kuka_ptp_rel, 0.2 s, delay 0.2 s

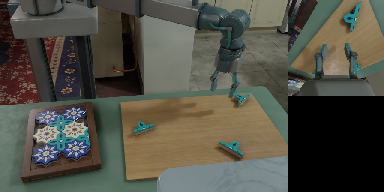R joints -49 89 187 184 0 -89 91, 596 627 78, 0 0 -100, 67 74 0, 51. Torso joints 545. Camera 1363 269 637, -80 10 -59, 13 99 0

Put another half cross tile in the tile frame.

PTP_REL {A1 -0.77, A2 -0.27, A3 4.2, A4 4.2, A5 0.12, A6 0.53, A7 2.57}
